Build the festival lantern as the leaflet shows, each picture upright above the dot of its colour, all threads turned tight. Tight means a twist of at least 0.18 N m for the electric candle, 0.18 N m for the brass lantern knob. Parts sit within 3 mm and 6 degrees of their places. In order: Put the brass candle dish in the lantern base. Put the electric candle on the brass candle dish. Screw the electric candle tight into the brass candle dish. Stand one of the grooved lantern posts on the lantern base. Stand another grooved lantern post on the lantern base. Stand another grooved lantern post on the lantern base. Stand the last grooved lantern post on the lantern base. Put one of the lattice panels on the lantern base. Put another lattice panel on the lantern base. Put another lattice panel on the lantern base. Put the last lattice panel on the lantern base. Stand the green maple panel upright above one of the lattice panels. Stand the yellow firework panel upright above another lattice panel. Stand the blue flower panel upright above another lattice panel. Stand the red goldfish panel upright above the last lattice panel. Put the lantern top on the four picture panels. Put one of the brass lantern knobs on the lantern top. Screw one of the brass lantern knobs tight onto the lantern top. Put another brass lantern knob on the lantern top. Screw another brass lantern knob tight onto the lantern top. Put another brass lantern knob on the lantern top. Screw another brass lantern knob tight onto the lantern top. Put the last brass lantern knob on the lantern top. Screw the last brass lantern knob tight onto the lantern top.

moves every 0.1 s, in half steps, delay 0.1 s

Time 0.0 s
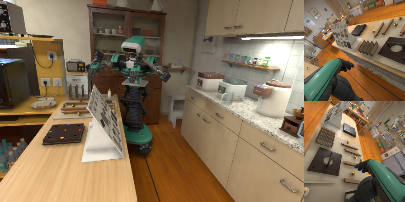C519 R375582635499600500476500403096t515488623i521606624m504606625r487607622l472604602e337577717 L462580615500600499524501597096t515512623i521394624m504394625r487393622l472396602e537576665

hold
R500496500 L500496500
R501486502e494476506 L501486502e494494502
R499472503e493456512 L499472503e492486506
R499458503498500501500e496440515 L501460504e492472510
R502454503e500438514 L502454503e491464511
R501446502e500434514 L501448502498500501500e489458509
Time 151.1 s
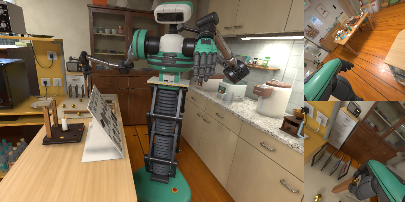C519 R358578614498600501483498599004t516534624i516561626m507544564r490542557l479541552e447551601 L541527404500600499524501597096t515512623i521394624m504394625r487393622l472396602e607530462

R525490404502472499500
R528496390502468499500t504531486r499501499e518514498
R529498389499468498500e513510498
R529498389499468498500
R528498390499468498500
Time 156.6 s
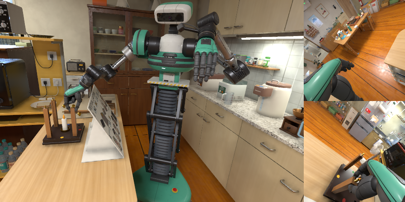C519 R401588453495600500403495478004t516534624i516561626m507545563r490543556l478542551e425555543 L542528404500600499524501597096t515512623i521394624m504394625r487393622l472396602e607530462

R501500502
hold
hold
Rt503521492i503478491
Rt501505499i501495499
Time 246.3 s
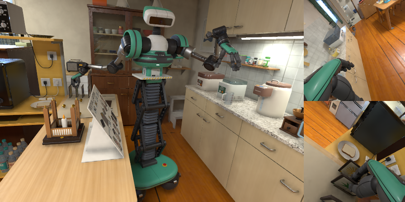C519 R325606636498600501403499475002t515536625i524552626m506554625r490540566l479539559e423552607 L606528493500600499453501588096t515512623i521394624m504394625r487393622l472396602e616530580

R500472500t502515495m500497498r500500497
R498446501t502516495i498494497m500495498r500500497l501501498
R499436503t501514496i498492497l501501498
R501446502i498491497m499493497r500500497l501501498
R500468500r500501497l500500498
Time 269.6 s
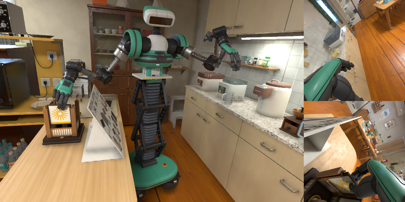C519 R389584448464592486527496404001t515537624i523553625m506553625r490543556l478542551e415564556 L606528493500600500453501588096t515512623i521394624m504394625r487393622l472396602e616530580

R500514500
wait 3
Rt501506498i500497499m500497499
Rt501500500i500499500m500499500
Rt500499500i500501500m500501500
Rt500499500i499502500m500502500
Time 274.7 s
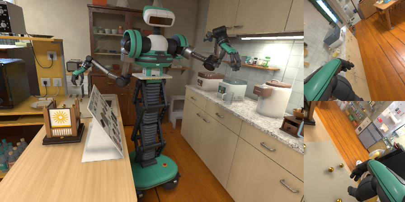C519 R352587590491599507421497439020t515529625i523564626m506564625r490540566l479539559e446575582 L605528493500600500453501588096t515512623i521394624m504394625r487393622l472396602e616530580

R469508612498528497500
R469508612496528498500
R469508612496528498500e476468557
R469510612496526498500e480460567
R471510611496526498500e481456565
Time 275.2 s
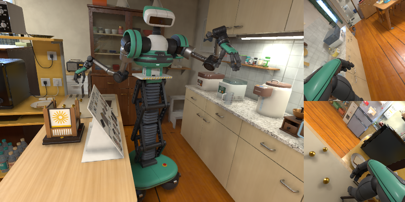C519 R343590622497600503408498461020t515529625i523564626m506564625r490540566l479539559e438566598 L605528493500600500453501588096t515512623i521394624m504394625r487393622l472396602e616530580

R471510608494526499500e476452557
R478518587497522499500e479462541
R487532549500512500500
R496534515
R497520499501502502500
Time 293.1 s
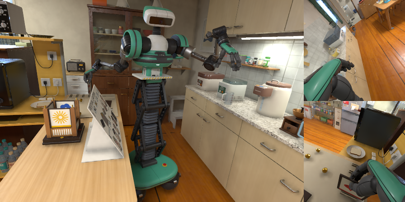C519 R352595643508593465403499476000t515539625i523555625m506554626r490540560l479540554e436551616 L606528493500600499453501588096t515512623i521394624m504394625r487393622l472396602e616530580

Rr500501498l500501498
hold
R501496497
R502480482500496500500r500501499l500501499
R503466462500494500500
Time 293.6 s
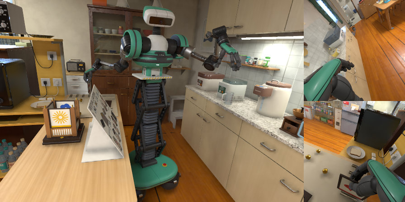C519 R352593642508593465403499475000t515539625i523555625m506554626r490541557l478541552e436551616 L605527493500600499453501588096t515512623i521394624m504394625r487393622l472396602e616530580

R505460432500490500500e522532478
R507462406498488501500r500501499e523544466
R507462392498486501500e517544460
R509462391500484500500e512538461
R507460392500484500500e503534457
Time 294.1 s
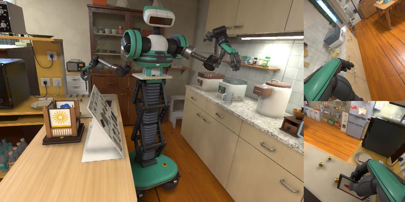C519 R354584622510593466406498467000t515539625i523555625m506554626r490543556l478542551e441559610 L606528493500600499453501588096t515512623i521394624m504394625r487393622l472396602e616530580

R507462392497484499500e493532454
R507462392497484499500e487530448
R507462392499484498500e481528443
R510462392499486498500e483524449
R510462392498486501500e493516468
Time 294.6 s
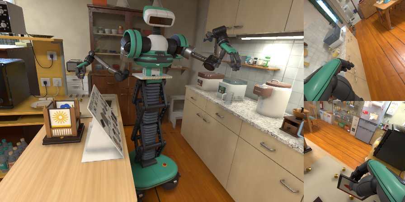C519 R357574594514594468411498454000t515539625i523555625m506554626r490543556l478542551e440567598 L606527493500600499453501588096t515512623i521394624m504394625r487393622l472396602e616530580

R513464393498488501500e502510482
R514464395500490500500e501506487
R518468394499492498500
R520470393497494499500
R522470392497494499500
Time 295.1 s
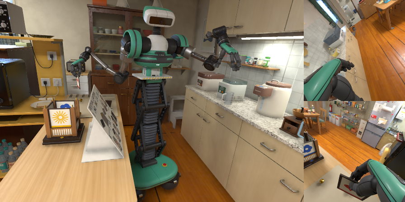C519 R361565567517594469415498447000t515539625i523555625m506554626r490543556l478542551e439570591 L606528493500600499453501588096t515512623i521394624m504394625r487393622l472396602e616530580

R523472391
R526476391500500500500
R529476392
R533478394500502500500
R535480395500504500500e499510455
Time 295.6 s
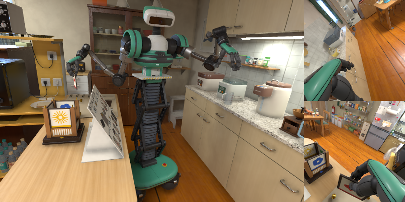C519 R369558536517594469416497446000t515539625i523555625m506554626r490543556l478542551e438573581 L606528493500600499453501588096t515512623i521394624m504394625r487393622l472396602e616530580

R537482393500508500500
R540482394498510501500
R543484395499510503500
R544486396501512502500
R544488396500514500500
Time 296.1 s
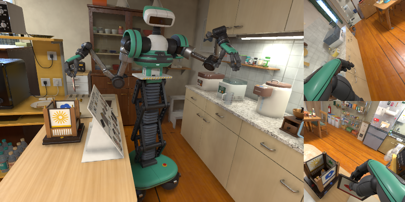C519 R378554512514594468412497452000t515539625i523555625m506554626r490543556l478542551e438575572 L606528493500600500453501588096t515512623i521394624m504394625r487393622l472396602e616530580

R546490397500514500500
R548490396500514500500
R546490397501514502500
R546488397499514503500e477490443
R548490398498514501500e486488432
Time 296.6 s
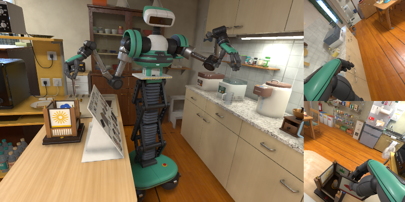C519 R390552485509594467407496464000t515540625i523555625m506554626r490543556l478542551e434574560 L606528493500600499453501588096t515512623i521394624m504394625r487393622l472396602e616530580

R548490398500514500500e495486424
R543494406500514500500e498484429
R530512437
R514530471498504501500
R504526495
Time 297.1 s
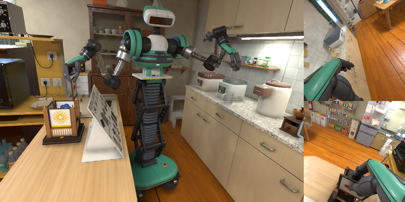C519 R399552464505594466403496474000t515540625i523555625m506554626r490543556l478542551e432571544 L606528493500600500453501588096t515512623i521394624m504394625r487393622l472396602e616530580

hold
hold
hold
R495506503
R490514507499500503500
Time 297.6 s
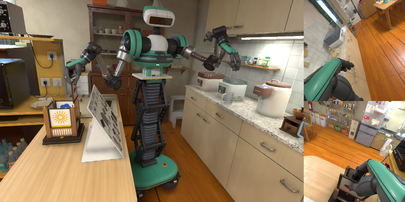C519 R400555464505593465403495475000t515540625i523555625m506554626r490543556l478542551e434572546 L606528493500600499453501588096t515512623i521394624m504394625r487393622l472396602e616530580

R491518508
R496518505
R499520503
R500520500
R500520500
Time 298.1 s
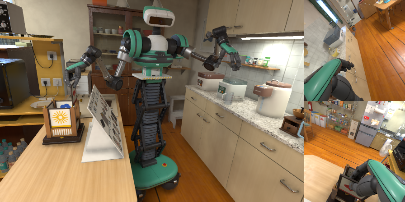C519 R398560465504593464403494475000t515540625i523555625m506554626r490543556l478542551e435573550 L606528493500600499453501588096t515512623i521394624m504394625r487393622l472396602e616530580

R500518500
R500512500
hold
hold
hold
R500522500
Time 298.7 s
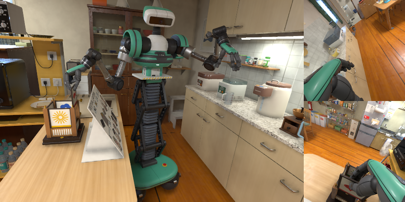C519 R398563465504593465403494475000t515540625i523555625m506554626r490543556l478542551e437574552 L606528493500600499453501588096t515512623i521394624m504394625r487393622l472396602e616530580

R500544500e507506529
R500556500e497504543
R500554500e483498547
R498558501t500513495i499493497m500493497e478494546
R498558501e478492543
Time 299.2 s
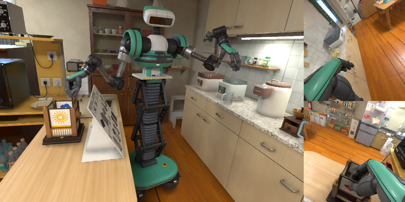C519 R398573464504593465404494474000t515540625i523555625m506554626r490543556l478542551e436575559 L606528493500600500453501588096t515512623i521394624m504394625r487393622l472396602e616530580

R498556501e487496535
R500550500e488494529
R500540500e486494522
R500524500e484492516
R501512502e491496508
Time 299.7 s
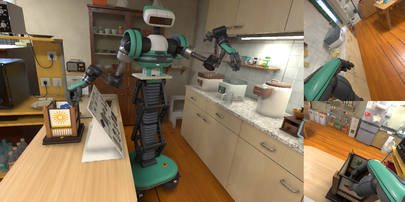C519 R398586464504593465404494474000t515539624i524555625m507554626r490543556l478542551e432573568 L606528493500600500453501588096t515512623i521394624m504394625r487393622l472396602e616530580

Re496498505
R498500501
hold
Rt500510497i499495499m499495498
Rt500504499i500498499m500498499
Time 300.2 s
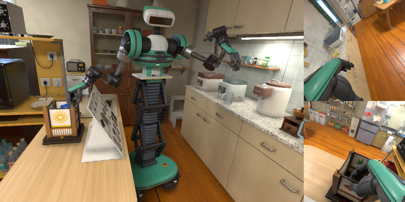C519 R398588464504593465404495474000t515539624i524555625m507554626r490543556l478542551e431572569 L606528493500600499453501588096t515512623i521394624m504394625r487393622l472396602e616530580

Rt500499500i500501500m500501500
Rt500499500
Rt500498500i500502500m500502500
Rt500498500i500502500m500503500
Rt500495500i500506500m500507500r500499501l500499501
Rt500493499i500507500m500508499r500497503l500500503
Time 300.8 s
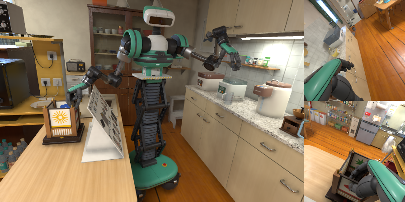C519 R398588464504593465404495474006t515536625i524557625m507557626r490543556l478542551e431572569 L606528493500600500453501588096t515512623i521394624m504394625r487393622l472396602e616530580

Rr500498506l501498505
Rl501499503
R500494500r500500503l501498504
R500470500r500500502l500499504
R499446498r500500502
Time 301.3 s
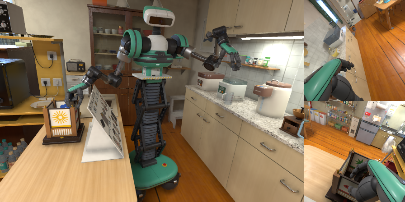C519 R398588464504593465404495474020t515530624i524564625m507565625r490540562l479540556e431572569 L606528493500600500453501588096t515512623i521394624m504394625r487393622l472396602e616530580

R499438498t500500501r500500502
R502448499r500500502
R500468500r500500502
R500488500
hold
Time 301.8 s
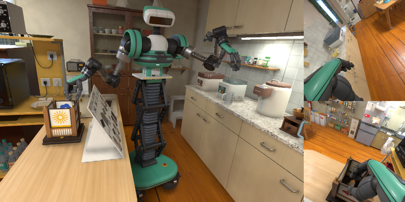C519 R398575464504593465404494474020t515529625i524564625m507565625r490540565l478539559e428572564 L606528493500600500453501588096t515512623i521394624m504394625r487393622l472396602e616530580

hold
hold
B503501496
B508502490
B514504482
B520505474
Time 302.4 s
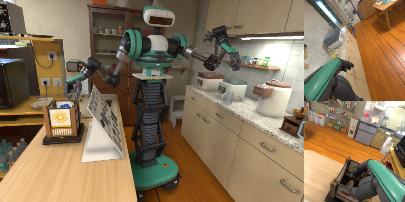C519 R397575465504593464403495476020t515530625i524564625m507565625r490540566l478539559e429572564 L605527491501600499455501589096t515512623i521394624m504394625r487393622l472396602e617530578

B527506466
B532507460
B536508455
B539509450
B542509446
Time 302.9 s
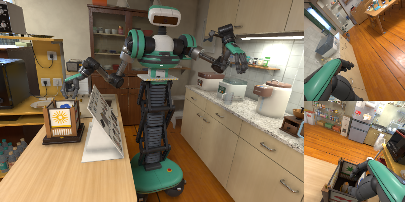C519 R391575469499593464401494489020t515530625i524564625m507565625r490540566l478539559e435572563 L601528465500600499467501595096t515512623i521394624m504394625r487393622l472396602e623530553

B544510444
B546510442
B546510442
B546510442
B544510445
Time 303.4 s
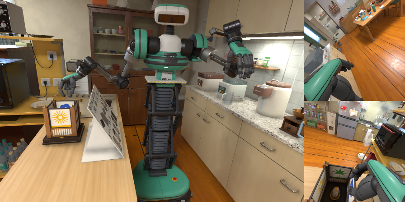C519 R383575476491593465401494509020t515530625i524564625m507565625r490540566l478539559e445572559 L588528430500600499487501599096t515512623i521394624m504394625r487393622l472396602e627530513

B541509447
B538508452
B534508457
B529507463
B524506469
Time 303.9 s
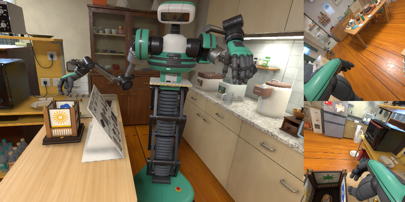C519 R377575483486593467404494526020t515530625i524564625m507565625r490540566l478539559e453572554 L571528403500600500504500600096t515512623i521394624m504394625r487393622l472396602e624530476

B519505477
B512503485
B506501492
hold
hold
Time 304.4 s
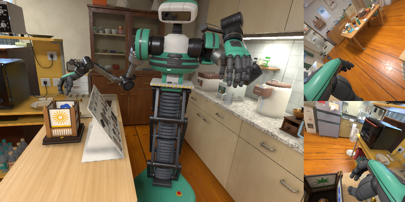C519 R375575486484593468406494532020t515530625i524564625m507565625r490540566l478539559e456572552 L564528394500600500511500599096t515512623i521394624m504394625r487393622l472396602e621530460

hold
hold
hold
hold
hold
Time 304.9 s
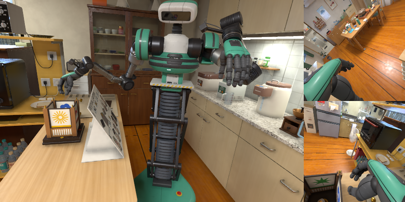C519 R375575486484593468406494532020t515530625i524564625m507565625r490540566l478539559e456572552 L564528394500600499511501599096t515512623i521394624m504394625r487393622l472396602e621530460

hold
R503492519502494499500t500496500i500504500m499504500
R506488542503486498500
R511500570505476497500
R513518592508468497500
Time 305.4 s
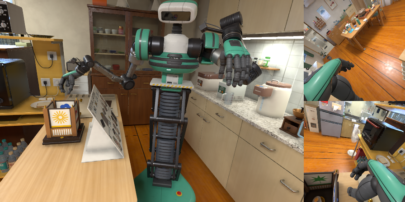C519 R376574491487594469404495526026t515526625i524568625m506568625r490540566l478539559e457571555 L564528394500600499511501599096t515512623i521394624m504394625r487393622l472396602e621530460

R517526604509466499500e561474591
R519526608509466499500
R518526606509466499500
R517524604509466499500
R517526604509470499500
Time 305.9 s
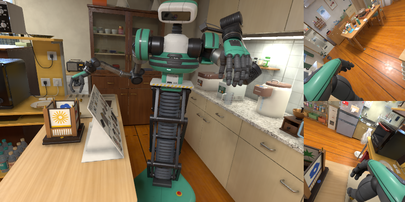C519 R381581520498597476400496492028t515526625i524568625m506569625r490540566l478539559e475562579 L564527394500600499511501599096t515512623i521394624m504394625r487393622l472396602e621530460

R520526605508476502500e553440568
R520526605508480502500e546414580
R518526606510484501500e537394584
R518526606510490501500e532390570
R520528605510494501500
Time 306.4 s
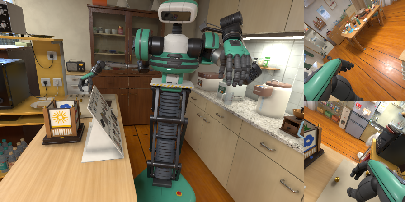C519 R386588544501599484403496475028t515526625i524568625m506569625r490540566l478539559e484546595 L564527394500600499511501599096t515512623i521394624m504394625r487393622l472396602e621530460

R520526602508498502500e547466512
R521526599508502502500e548494497
R522528601510506501500e546498493
R523528603511508502500e538498492
R523528603511510502500e533498492
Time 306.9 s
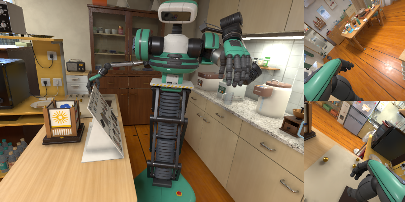C519 R390595571499600492403497476028t515526625i524568625m506569625r490540566l478539559e495536599 L564528394500600499511501599096t515512623i521394624m504394625r487393622l472396602e621530460

R522530601510512501500e527498494
R520530598512512499500e518498495
R517530590510510501500
R512536557507506500500
R507540524e496504501
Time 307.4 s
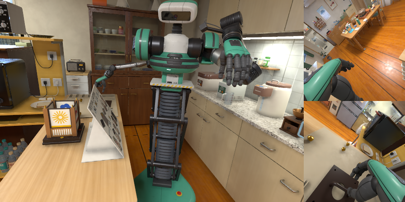C519 R395603596498600500401498485028t515526625i524568625m506569625r490540566l478539559e501535597 L564527394500600499511501599096t515512623i521394624m504394625r487393622l472396602e621530460

R501526504
R500510500
hold
hold
R501522494e494500502
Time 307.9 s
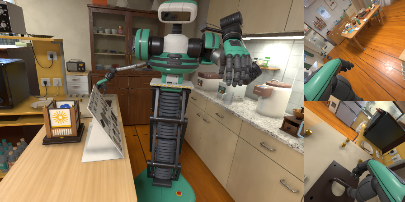C519 R395607597498600501401498485028t515526625i524568625m506569625r490540566l478539559e501536597 L564528394500600499511501599096t515512623i521394624m504394625r487393622l472396602e621530460

R502546489499498498500e485502503
R501556490e482504502
R499548496e484506501
R500528500e491504501
R500510500e498500501
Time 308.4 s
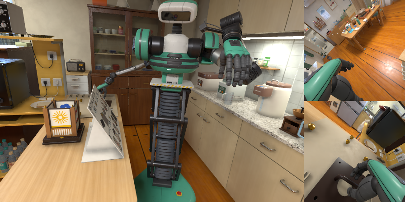C519 R395618596499600501401499484028t515526625i524568625m506569625r490540566l478539559e498537598 L564528394500600499511501599096t515512623i521394624m504394625r487393622l472396602e621530460

hold
hold
Rt500505500i500497500m500498500
Rt500507500i500495500m500495500
Rt500507500
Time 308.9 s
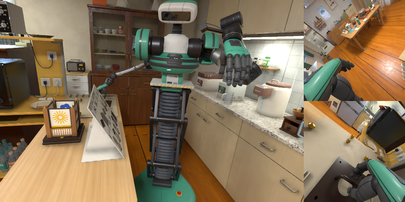C519 R395618596499600501401499484024t515528625i524567625m506568625r490540566l478539559e497537598 L564528394500600499511501599096t515512623i521394624m504394625r487393622l472396602e621530460

Rt500506500i500495500m500495500
Rt500505500i500495500m500495500
Rt500505500i500495500m500495500
Rt500501499i500495500m500495500
Ri500499500m500495500
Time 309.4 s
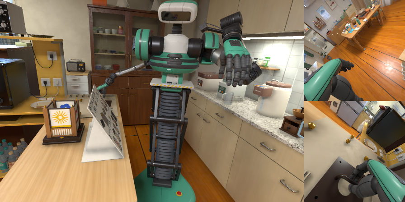C519 R395618596499600501401499484009t515535625i524560626m506560625r490540566l478539559e497537598 L564528394500600499511501599096t515512623i521394624m504394625r487393622l472396602e621530460

Rt500505498i499498499m500499499
Rt501512497i499497498m500499498r500501498l501500498
R500494500i499497499r500500497
R500476500t501509498i499496499m500497499l501501497e511498498
R500454500t501507498r500500497e518494498
